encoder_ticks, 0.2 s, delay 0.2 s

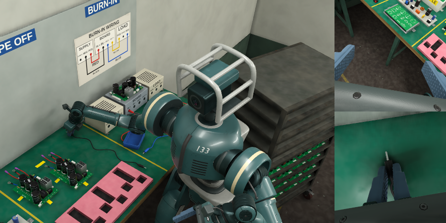R joints -17 36 57 80 26 -81 21, 188 -740 815, 10 -34 -93, -95 -30 1, 10. L joints 35 56 6 140 -95 89 18, 385 215 1185, 63 -50 -59, -62 -78 -1, 110. Torso joints 429. Base. Camera 866 571 2116, -57 -53 -62, -72 70 6
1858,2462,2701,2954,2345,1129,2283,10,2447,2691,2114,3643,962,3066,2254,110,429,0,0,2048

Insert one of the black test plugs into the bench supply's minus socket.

1845,2503,2747,3035,2361,1022,2301,0,2446,2691,2115,3643,962,3066,2253,110,429,0,0,2048
